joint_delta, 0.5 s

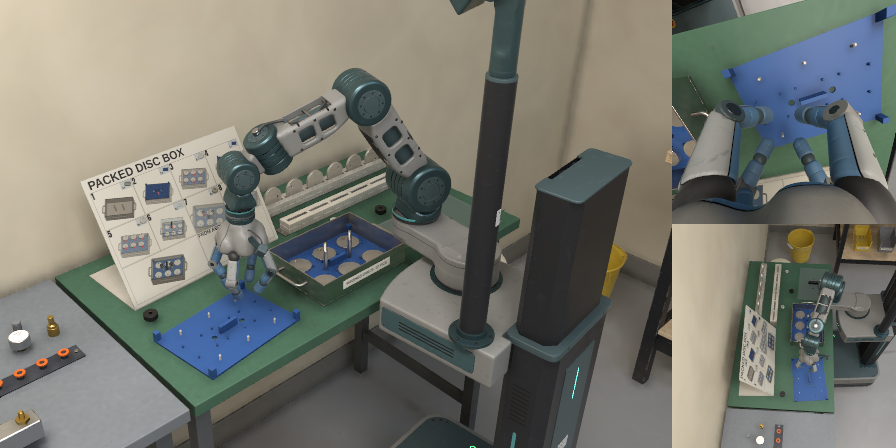R joints 10 -77 26 94 0 59 39, 383 357 85, 0 2 -100, 88 47 1, 46, tips 0 -32 157, 32 0 158, 0 33 157, -33 0 158. Torso joints 578. Base. Camera -650 1221 1022, 57 -64 -51, -74 -67 0

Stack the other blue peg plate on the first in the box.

R436526604389508518345500t500499500i500500500m500501501r500500500
